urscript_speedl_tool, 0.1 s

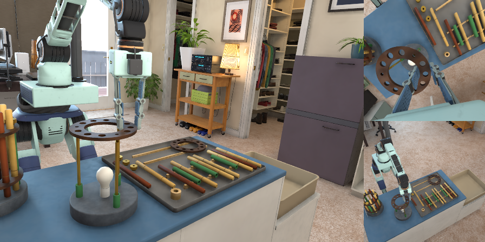R -127 187 674, 0 100 1, 89 -1 45, 33. Base. Camera 1131, 2 25 97, 100 -7 0

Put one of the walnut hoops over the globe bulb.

speedl(in_tool([-0.006, 0.006, 0.020, 0.00, 0.00, 0.00]), a=5)
rq_move(255)
set_base([0.000, 0.000, 0.00])
